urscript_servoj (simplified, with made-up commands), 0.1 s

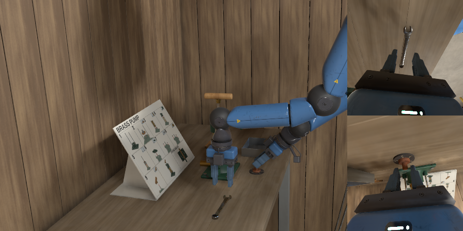R joints -40 -5 73 -45 -40 68, 460 -28 821, 71 0 -70, -1 100 0, 30. L joints 8 15 71 1 -85 80, 519 276 868, 1 -1 -100, -100 3 -1, 42. Torso joints 830. Base. Camera 141 1584 1497, 37 -89 -27, -93 -37 -6
right: servoj([-0.7011, -0.0813, 1.2774, -0.7848, -0.6998, 1.1827])
right: rq_move(174)
left: servoj([0.1417, 0.2562, 1.2380, 0.0115, -1.4885, 1.4018])
left: rq_move(140)
set_torso([0.830])
set_base([0.000, 0.000, 0.0000])

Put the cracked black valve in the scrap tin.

right: servoj([-0.7000, -0.0707, 1.2435, -0.8034, -0.6815, 1.2076])
